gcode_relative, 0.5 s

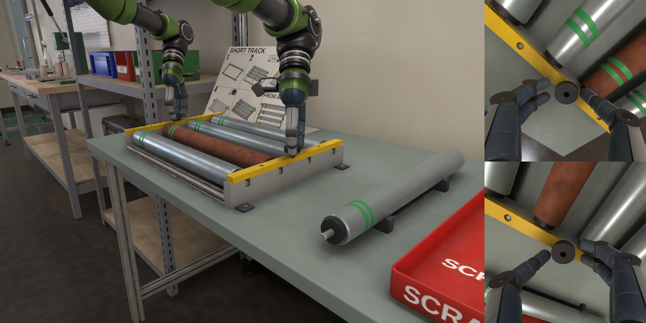R 529 -128 903, 2 0 -100, 80 59 1, 42, tips 0 -30 145, 12 29 147, -12 29 147. L 530 341 903, 1 0 -100, -77 -64 -1, 41, tips 0 30 145, 12 -29 147, -12 -29 147. Base. Camera 16 -572 1111, 61 72 -34, 76 -65 -3

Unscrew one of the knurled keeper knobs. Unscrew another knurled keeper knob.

T1 G91 G1 X-0.2 Y-0.1 Z0.4 A0.2 B0.2 C-63.7 S41.3
T2 G91 G1 X0.4 Y0.0 Z-0.4 A0.3 B0.1 C-63.3 S41.1
